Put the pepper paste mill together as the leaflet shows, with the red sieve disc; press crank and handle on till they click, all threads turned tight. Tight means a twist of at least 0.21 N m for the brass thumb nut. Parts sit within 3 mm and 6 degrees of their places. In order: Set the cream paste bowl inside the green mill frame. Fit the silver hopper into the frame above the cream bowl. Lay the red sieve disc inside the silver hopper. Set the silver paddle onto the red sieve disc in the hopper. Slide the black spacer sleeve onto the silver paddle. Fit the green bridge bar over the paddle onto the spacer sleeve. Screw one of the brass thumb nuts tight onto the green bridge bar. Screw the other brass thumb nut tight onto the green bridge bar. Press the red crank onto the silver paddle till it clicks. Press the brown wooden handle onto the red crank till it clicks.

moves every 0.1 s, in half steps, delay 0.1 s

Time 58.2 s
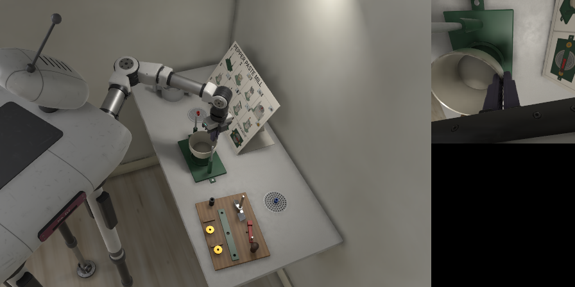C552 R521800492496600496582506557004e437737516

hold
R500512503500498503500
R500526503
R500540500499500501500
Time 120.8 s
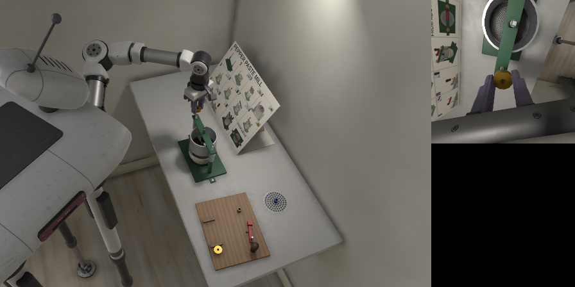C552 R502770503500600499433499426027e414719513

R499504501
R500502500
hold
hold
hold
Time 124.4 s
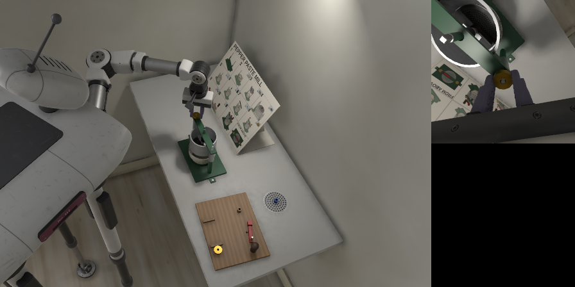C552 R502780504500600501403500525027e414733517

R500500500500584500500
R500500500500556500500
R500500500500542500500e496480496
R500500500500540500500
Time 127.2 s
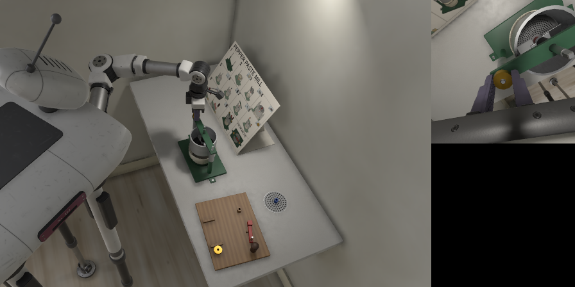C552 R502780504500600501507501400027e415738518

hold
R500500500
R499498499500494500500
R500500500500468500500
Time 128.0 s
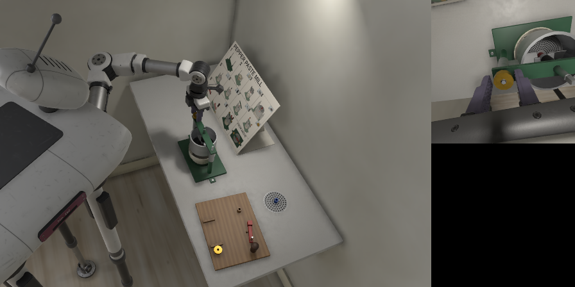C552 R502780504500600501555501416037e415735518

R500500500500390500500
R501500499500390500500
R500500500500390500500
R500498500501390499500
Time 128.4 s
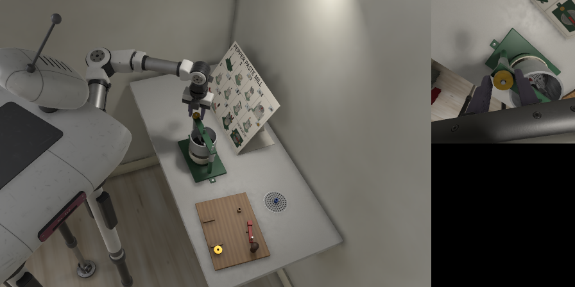C552 R502780504499600501599501483037e414729516

R500498500501390499500
R500500500500392497500
R500500500499392499500e497492497
R500500500500390500500e501496499
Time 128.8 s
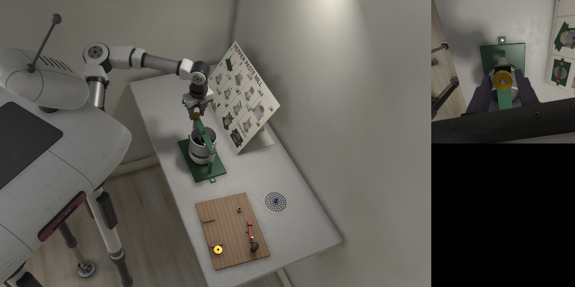C552 R502780504500600501579499561037e413723514

R500500500500390500500e500492497
R500500500501390499500e499504501
R500500500501390499500
R500500500500392500500e500500500
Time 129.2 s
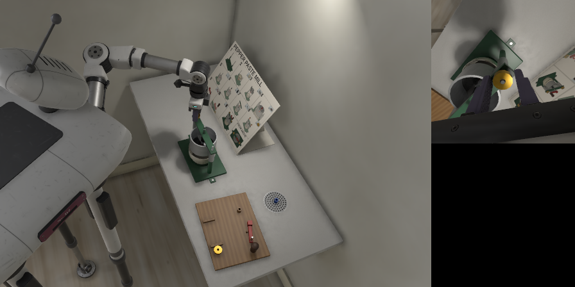C552 R502780504500600501508499600037e413723514

R500500500500392500500e500506503
R500500500501390499500
R500500500501390499500e500500500
R500498500501390499500e501506501
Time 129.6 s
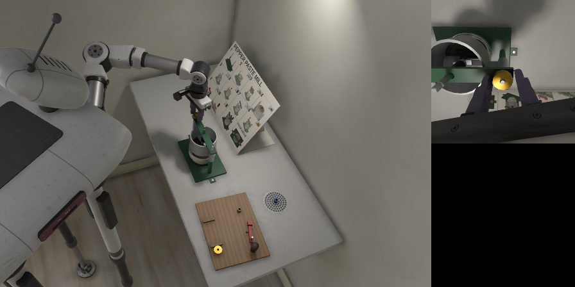C552 R502780504500600501432499574037e413721514

R500500500500390500500e500508503
R500500500500390500500e501504501
R500500500501390499500
R500502500501390499500e500502500
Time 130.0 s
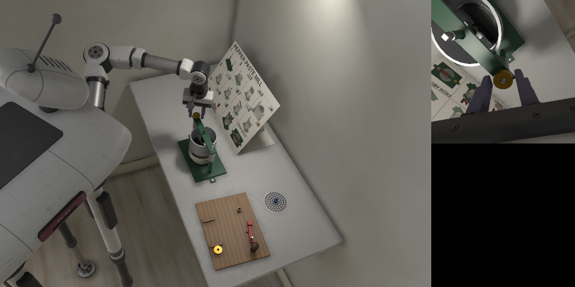C552 R502780504500600501400500500037e413723514

R500500500500394500500e500506503
R500500500499408499500
R500500500500426500463
R500500500500458500500
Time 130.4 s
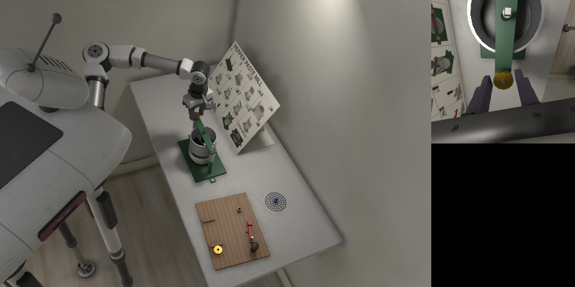C552 R502780504500600501426500433037e413721514

R500500500500486500500
hold
hold
hold
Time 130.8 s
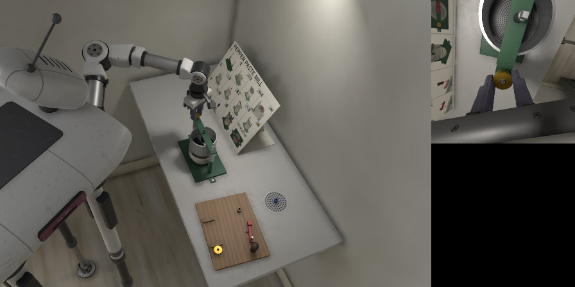C552 R502780504499600501435500424027e413719513

R501500501500504500500
R501500501500530500500
R501500501500560500500
R500500500500586500500e503534511
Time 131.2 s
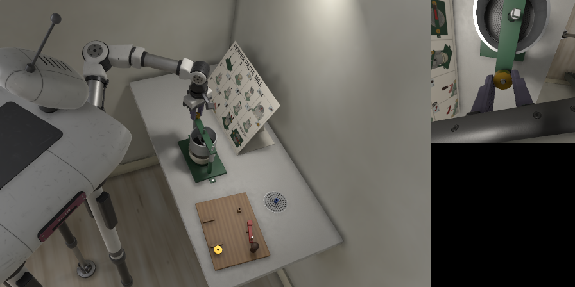C552 R502780504499600501424500435027e413720513

R500500500500604500500
R500500500499610501500
R500500500499610501500
R500500500499610501500
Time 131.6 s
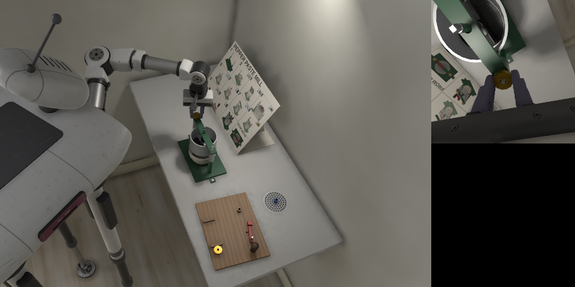C552 R502780504500600501400500506027e414727516

R500500500499610501500
R500500500499610501500
R500500500500610503500
R500500500500612500500
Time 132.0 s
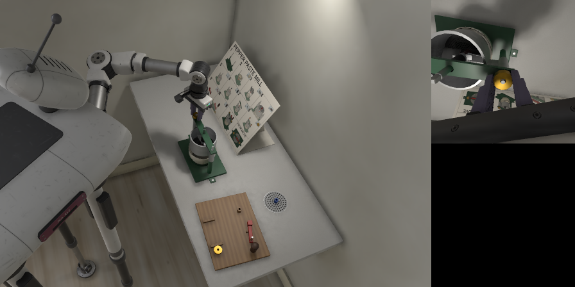C552 R502780504500600501437499578027e414733517

R500500500500612500500e501508501
R499500501501610501500e499494499
R499500501499610501500
R499500501499610501500e501506501
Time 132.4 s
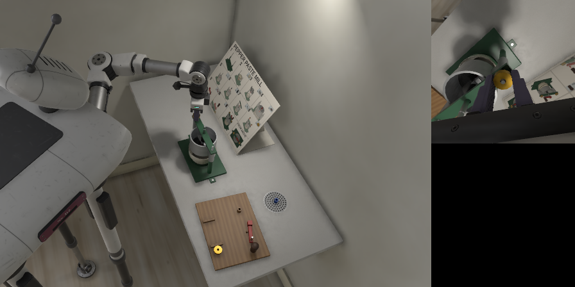C552 R502780504500600501515499599027e415735518

R499500501500610500500e497486497
R499500501501610501500
R499500501500610503500
R499500501499610501500e503500500
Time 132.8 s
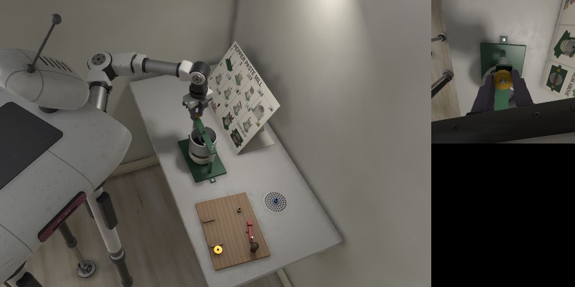C552 R502780504500600501583499555027e415735518

R499500501499612501500e500486497
R499500501500612503500
R499500501500610503500
R500500503500610503500e501492499
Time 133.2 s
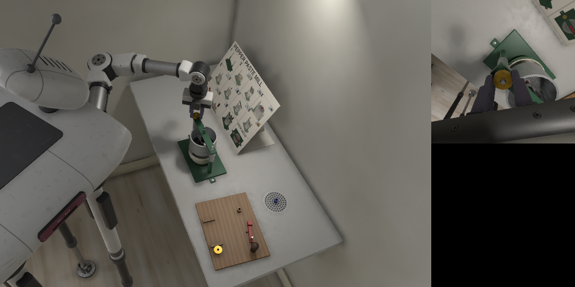C552 R502780504500600501597500475027e415735518

R500500503501610501500e500484497
R500502503501610501500
R500502503501608501500
R501502501501594501500
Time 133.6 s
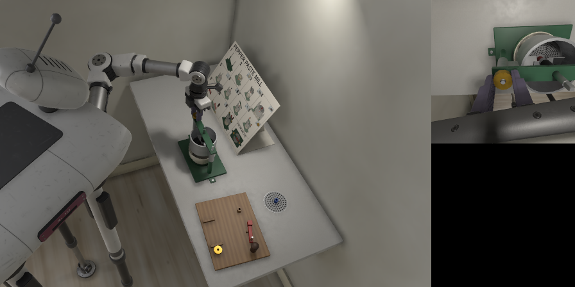C552 R502781504500600501547500412027e415736518

R501502501501574501500
R501502501501544501500
hold
hold
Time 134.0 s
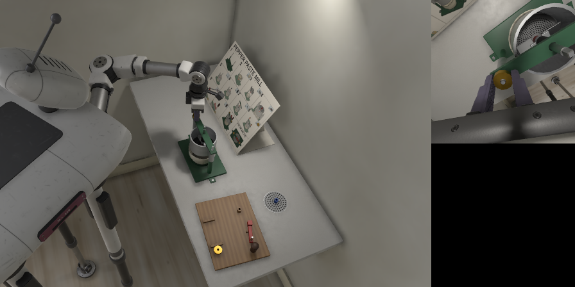C552 R502781504500600501503501400027e416739518

hold
R500502500500500500510
hold
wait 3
R500500500
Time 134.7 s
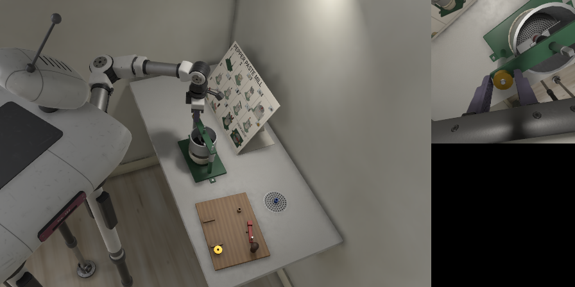C552 R502781504500600501503501400037e416739518

R500498500500484500500
R500498500500454500500
R500500500500426500500
R500500500500406500500
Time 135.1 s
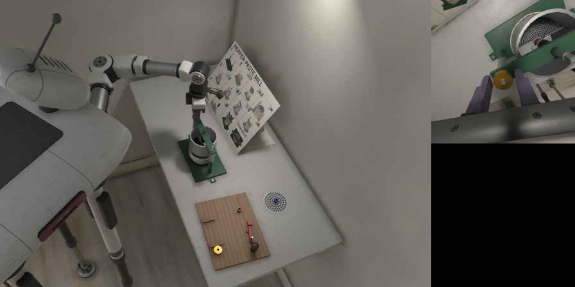C552 R502781504500600501518501402037e415738518

R501500501501394499500
R500500500501390499500
R500500500500390500500
R500500500500392500500
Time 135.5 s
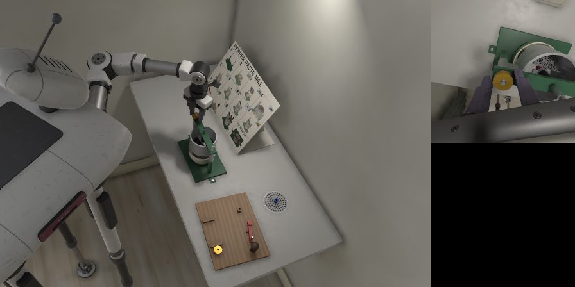C552 R502781504500600501581501442037e414733517

R500500500501392499500
R500500500501390499500
R500498500500390500500
R500500500499390499500
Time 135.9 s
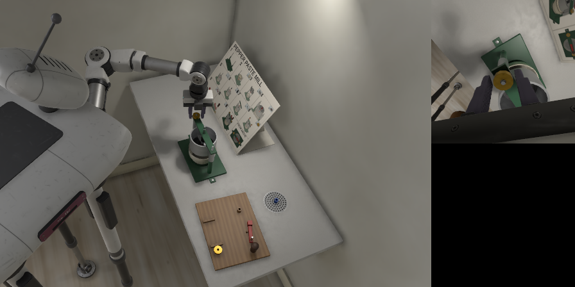C552 R502781504500600501598500520037e414727516

R500500500500390497500
R500500500501390499500e499490496
R500498500500392500500e500500500
R501500501500392500500
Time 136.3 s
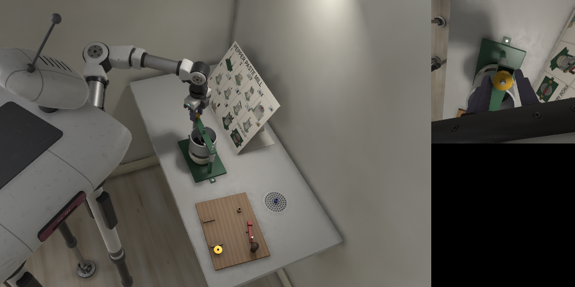C552 R502781504500600501551499586037e413722514

R500500500501390499500e501504501
R501500499501390499500
R500500500499390499500e500510503
R500498500500390500500e500506503
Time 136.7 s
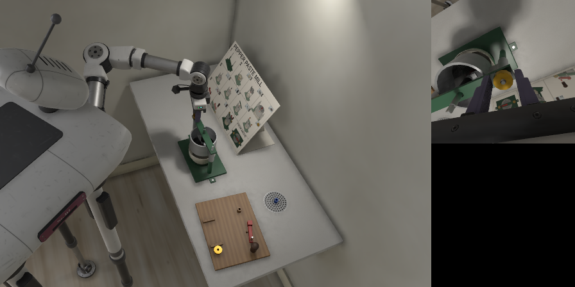C552 R502781504500600501472499596037e413722514

R500500500501390499500
R500502500501392499500e500502500
R500500500500392500500e501506501
R500500500500390500500e500500500
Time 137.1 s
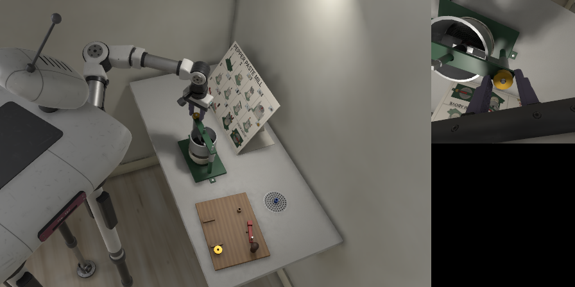C552 R502781504500600501410499544037e413722514

R500500500500390500500e499502501
R500500500501390499500
R500500500501398499500e500500500
R500500500500414500500e501514504
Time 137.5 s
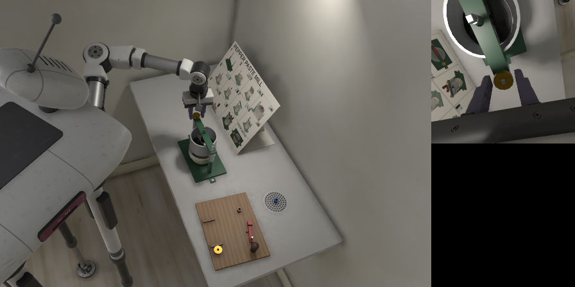C552 R502781504500600501407500464037e413721514

R500500500500442500463
R500500500500474500500
hold
hold
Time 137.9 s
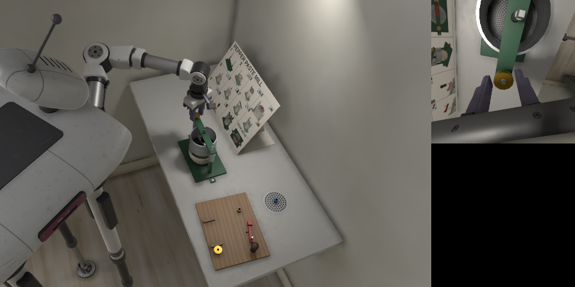C552 R502781504500600501432501427037e413722514

hold
hold
R500500500500516500500
R500500500500544500500
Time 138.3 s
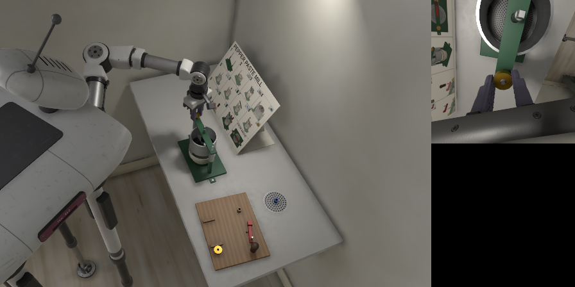C552 R502781504500600501432501427027e413722514

R500500500500574500500
R500500500499594501500e503534511
R500500500499606501500
R500500500499610501500
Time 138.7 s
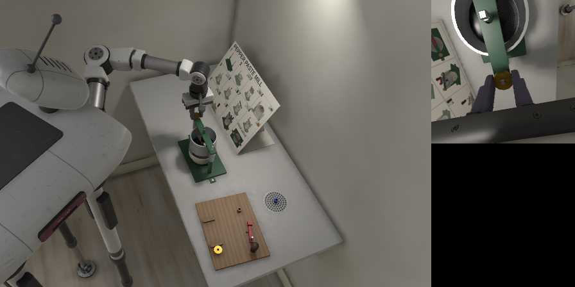C552 R502781504500600501405500469027e413727516

R500500500499610501500
R500500500500610503500
R500500500500610503500
R500500500499608501500
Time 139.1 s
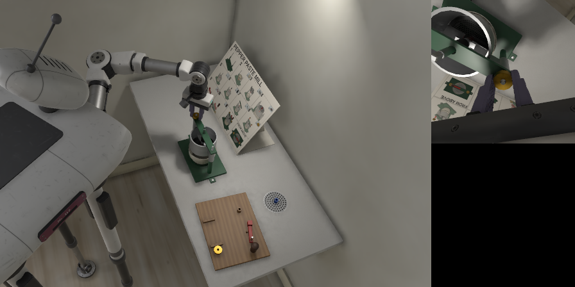C552 R502781504500600501413500549027e414733517

R500500500499608501500e503512503
R500500500501610501500e501494499
R500500500500610500500
R500502500499610501500
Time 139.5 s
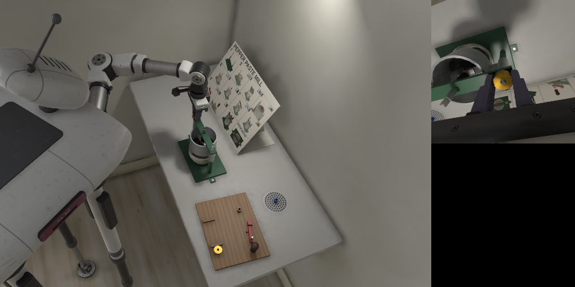C552 R502781504500600501477499597027e415735518

R500500500500610503500e501490499
R500500500501610501500e500484497
R500502500500610500500
R500502500499610501500
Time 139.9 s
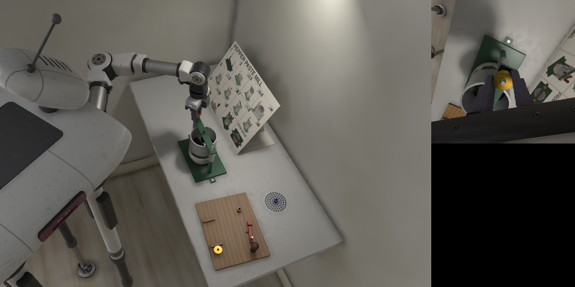C552 R502781504500600501556499583027e415735518

R500502500499610501500e500486497
R500502500499610501500
R500502500500610503500
R500502500500610503500e504504501
